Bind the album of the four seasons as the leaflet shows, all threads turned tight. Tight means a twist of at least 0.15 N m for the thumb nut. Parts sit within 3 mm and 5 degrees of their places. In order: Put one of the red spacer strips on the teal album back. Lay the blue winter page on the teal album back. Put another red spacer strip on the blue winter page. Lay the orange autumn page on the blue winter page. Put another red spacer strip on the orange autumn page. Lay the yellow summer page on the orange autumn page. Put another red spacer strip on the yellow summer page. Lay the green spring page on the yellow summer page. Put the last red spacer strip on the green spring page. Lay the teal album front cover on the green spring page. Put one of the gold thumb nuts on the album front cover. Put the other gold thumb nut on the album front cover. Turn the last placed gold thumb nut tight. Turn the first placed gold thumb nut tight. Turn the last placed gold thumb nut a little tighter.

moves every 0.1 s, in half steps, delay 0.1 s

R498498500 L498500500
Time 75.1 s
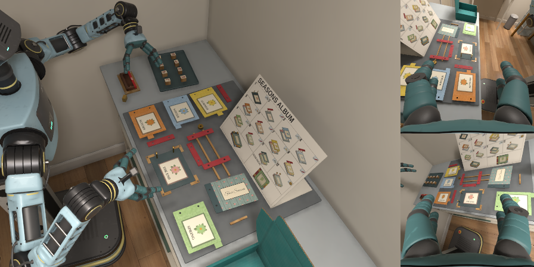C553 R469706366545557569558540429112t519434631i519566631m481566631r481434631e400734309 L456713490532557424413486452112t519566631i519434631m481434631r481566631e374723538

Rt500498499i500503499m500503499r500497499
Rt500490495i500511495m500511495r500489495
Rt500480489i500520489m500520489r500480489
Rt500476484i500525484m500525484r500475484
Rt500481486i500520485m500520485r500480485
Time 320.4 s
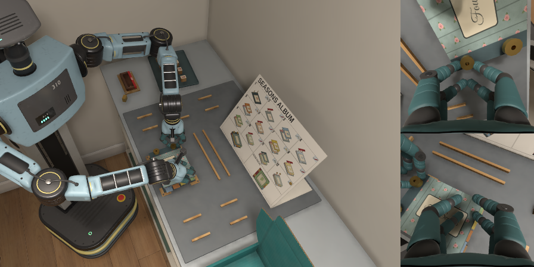C553 R500767406539577551579500439017t519484631i519517631m481517631r481485631e406713357 L486770443500600500400500496018t518517631i519483631m481493628r481507628e471706516

Lt500493498
L499500494500504500500t500491497i500516494m500504498r500496498
Rm500502501 L501500494500522500500t500489496i500518492m500507497r500493497
L505500495500542500500t500488496i500519492m500508497r500492497
L507500493500556500500m500507497r500493497e505490495
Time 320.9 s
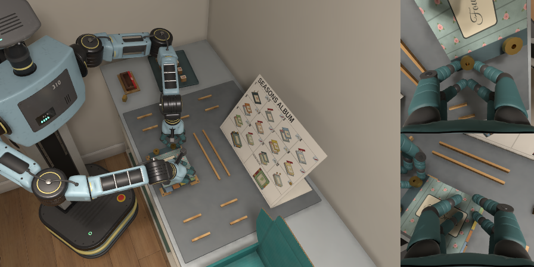C553 R500767406539577551579500439017t519484631i519517631m481516631r481484631e406713357 L487770443500600500400500500018t519517631i519483631m481494627r481507627e471706516

L507498493500556500500e505490493
L505498495500540500500e503496496
Lt500489496i500517493m500505497r500495497
hold
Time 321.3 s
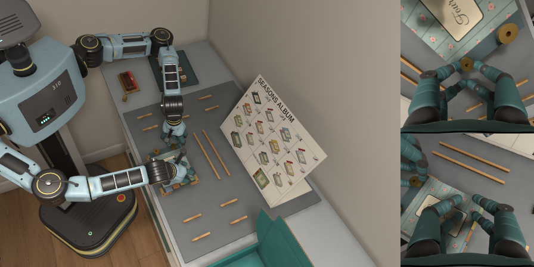C553 R500767406539577551579500439017t519484631i519517631m481516631r481484631e406713357 L488770442500600500405500530018t519517631i519483631m481494627r481506627e471705515

Lt499490497i500516494m500504498r500496498
hold
L498500500r500495498
Rm500502502
L498500500500506500500r500496499
L502500498500522500500t499491497i500515494m500503499r500497499
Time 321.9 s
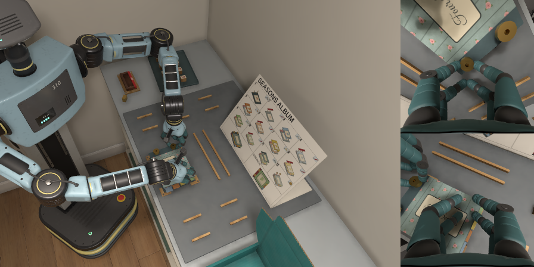C553 R500767406539577551579500439017t519484631i519517631m481516631r481484631e406713357 L488770442500600500405500533018t519517631i519483631m481494627r481506627e471705515

L505500497500542500500
L507500495500556500500t499492497i500514495m500502499r500498499
Rm500503501 L507500493500556500500
L505500495500540500500m500502499
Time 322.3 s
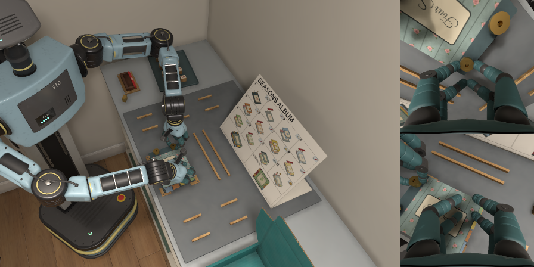C553 R500767406540577551579500439017t519484631i519517631m481515631r481483631e406713357 L489770442500600500416500554019t519517631i519482631m481493628r481507628e471705515

L499500494500522500500i500515495m500503499r500497499
Rm500503501 Lt500491497i500515494m500504498r500496498
Rr500498502 Li500516494
hold
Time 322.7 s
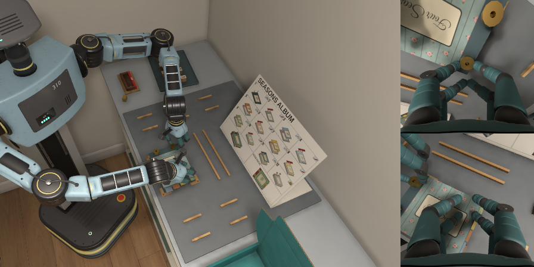C553 R500767406539577551579500439017t519484631i519517631m481516631r481484631e406713356 L490770441500600500424500565017t519516631i519483631m481494627r481506627e472705514

Rm500503501
Rm500503501 L497500495500512500500
Rr500497501 L500500492500530500500
L502500490500548500500
L500500488500558500500
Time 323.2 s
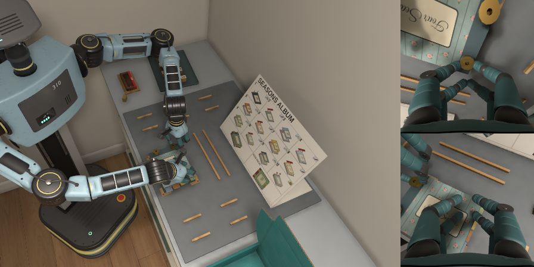C553 R500767406539577551579500439017t519484631i519517631m481516631r481484631e406713357 L491770441500600500431500572017t519516631i519483631m481494627r481506627e472705514

L500500490500550500500
L497500493500532500500
hold
hold
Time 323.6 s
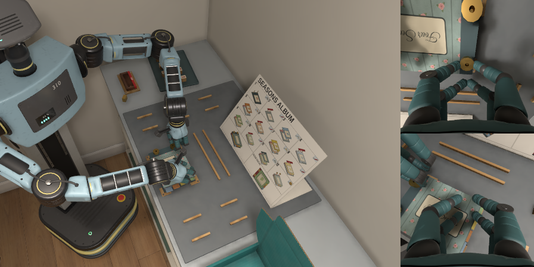C553 R500767406539577551579500439017t519484631i519517631m481516631r481484631e406713357 L491770440500600500452500587018t519516631i519483631m481494627r481506627e472706513

Lt500492498i500515494m500503499r500497499
hold
Rr500497501 Lt500496499i500508498m500501500r500499500
Lt500500499i500500501m500500499r500500499
Lt500502500i500498500m500498500r500502500
Lt500504500i500496500m500496500r500504500
Lt500508500i500493499m500489502r500511502
Lt499506500i500492499m500487502r500513502
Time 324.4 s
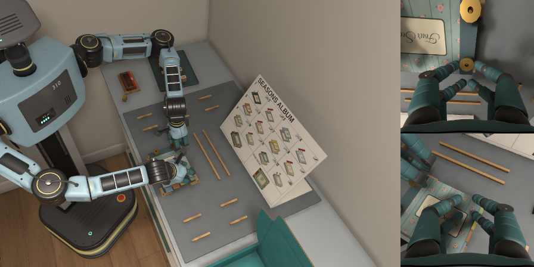C553 R500767406539577551579500439017t519484631i519517631m481516631r481484631e406713357 L491770440500600500452500588024t519520631i519480631m481491628r481509628e472706513

Li500492499m500488502r500512502
Li500497500m500492502r500508502
L498486498500496500500i500501500m500495501r500505501
L498464498500490500500m500497501r500503501
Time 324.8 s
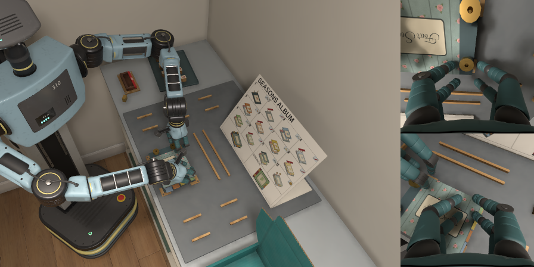C553 R500767406539577551579500439017t519484631i519517631m481516631r481484631e406713357 L491770440500600500452500588036t518525631i519473631m481478630r481522630e472706513

L496454497500472500500
Rm500502501 L495464495500448500500i500502500
L491480492500424500500
L489490492500410500500m500499500e504494493
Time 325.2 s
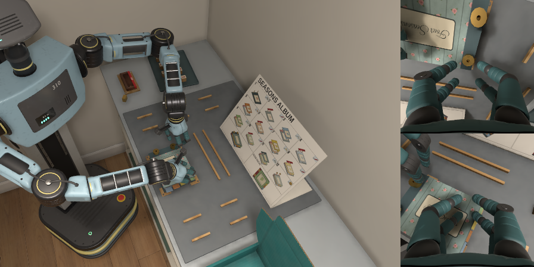C553 R500767406539577551579500439017t519484631i519517631m481516631r481484631e406713357 L490763439500600500435500576033t518525631i519475631m481476631r481524631e472704513

L489494492500404500500r500501500
L489496492500402500500
L489496492500402500500
L489496492500402500500
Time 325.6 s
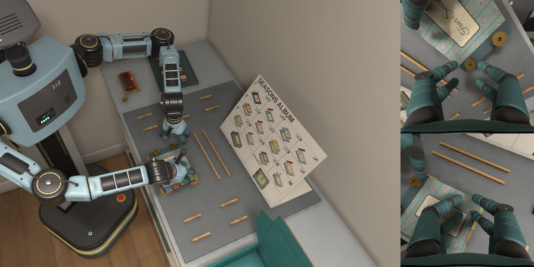C553 R500767406539577551579500439017t519484631i519517631m481516631r481484631e406713357 L489762438500600500404500528033t518525631i519476631m481476631r481524631e473703512

L489496492500402500500
L487498491500402500500
L487498491500402500500
L489498492500402500500
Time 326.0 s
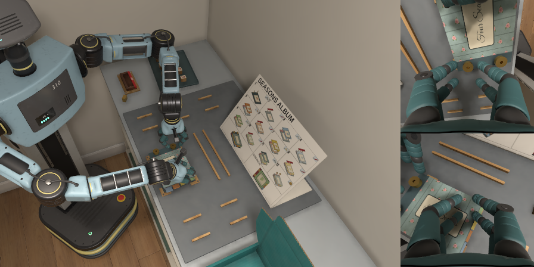C553 R500767406539577551579500439017t519484631i519517631m481516631r481484631e406713357 L487762437500600500405500470033t518525631i519476631m481476631r481525631e473704511

L489496492500402500500
L489496492500402500500e503498495
Rm500503501 L489496492500402500500
L489498492500402500500
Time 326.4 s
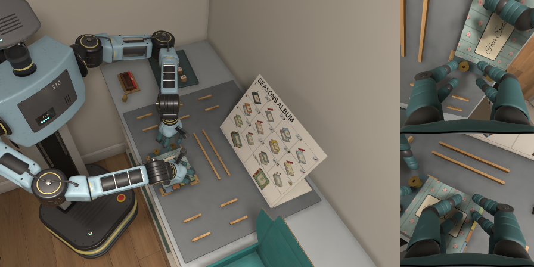C553 R500767406539577551579500439017t519484631i519517631m481516631r481484631e406713357 L485761435500600500438500422033t518525631i519476631m481476631r481525631e473705510

L489498492500402500500
L489498492500402500500
Rr500497502 L489498492500402500500
L489498492500402500500
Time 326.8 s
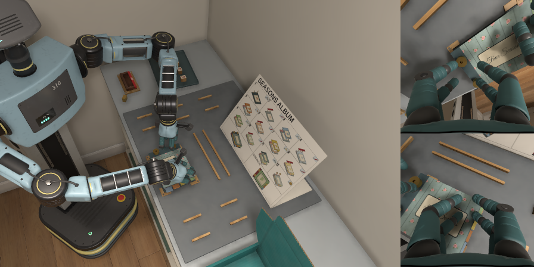C553 R500767406539577551579500439017t519484631i519517631m481516631r481484631e406713357 L483761434500600500493500400033t518525631i519476631m481476631r481525631e474705510

L487500491500400500500
L487500493500400500500
L489500492500402500500
Rm500502501 L489498492500402500500e502502490
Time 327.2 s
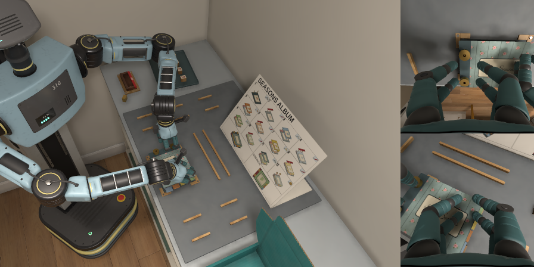C553 R500767406539577551579500439017t519484631i519517631m481516631r481484631e406713357 L481761433500600500550500414033t518525631i519476631m481476631r481525631e474707509

L489498492500402500500e502502490
L489500492500402500500e502502490
Rr500496501 L489500492500402500500e502506490
L489500492500402500500e502506490
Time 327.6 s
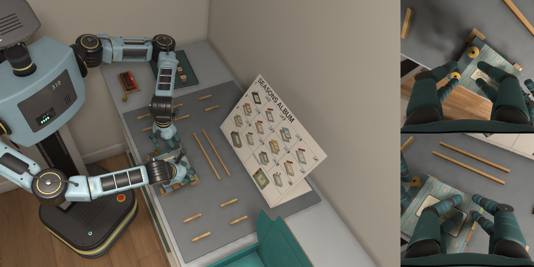C553 R500767406539577551579500439017t519484631i519517631m481516631r481484631e406713357 L480761431500600500590500457033t518525631i519476631m481476631r481525631e474707508

L489500492500402500500e502506490
Rm500502501 L489500492500402500500e502504492
L489500492500402500500
L489500492500402500500
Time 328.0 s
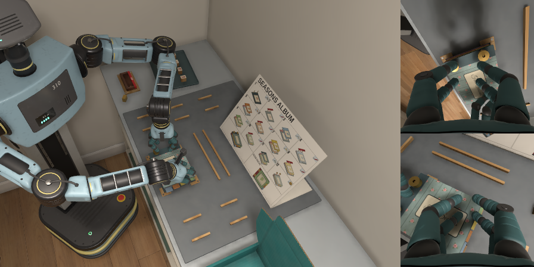C553 R500767406539577551579500439017t519484631i519517631m481516631r481484631e406713357 L478761430500600500599500515033t518525631i519476631m481476631r481525631e474708506

L489500492500402500500
L489500492500400500500
L489502494500404500500
L489502494500412500500
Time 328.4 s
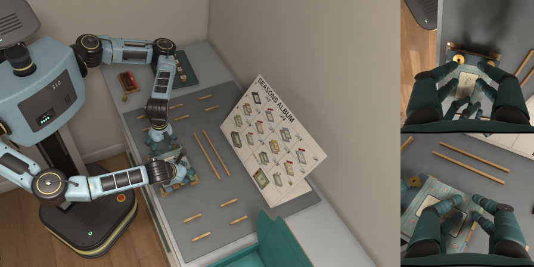C553 R500767406539577551579500439017t519484631i519517631m481516631r481484631e406713357 L476761429500600500573499568033t518525631i519476631m481476631r481525631e474709505

L491506494500426500500
L495514495500446500500
L496518497500466500500
hold
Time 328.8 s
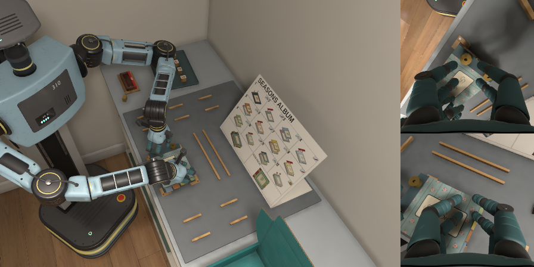C553 R500767406539577551579500439017t519484631i519517631m481516631r481484631e406713357 L475762428500600501539499592033t518525631i519476631m481476631r481525631e474711504

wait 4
Rr500497502
Rm500502502
hold
hold
L500502500
L500510500
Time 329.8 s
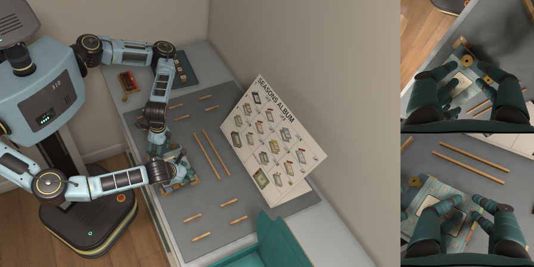C553 R500767406540577551579500439017t519484631i519517631m481516632r481484632e406713357 L475763428500600501535499594033t518525631i519476631m481476631r481525631e474712504

Rm500503501r500497501 L500518498
L498524498
L498524498498500500500
L500520500
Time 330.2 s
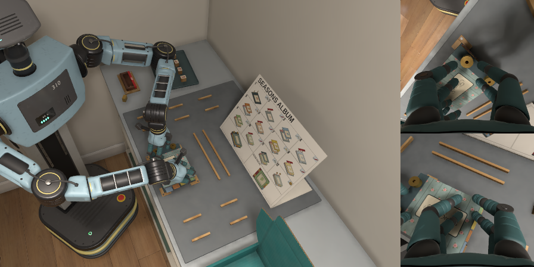C553 R500767406540577551579500439017t519484631i519517631m481516632r481484632e406713357 L475766428500600501535499594033t518525631i519476631m481476631r481525631e474713504

Rm500503501 L500514500
Rm500503501 L500510500
Rm500503500
Rr500497501 L498504500
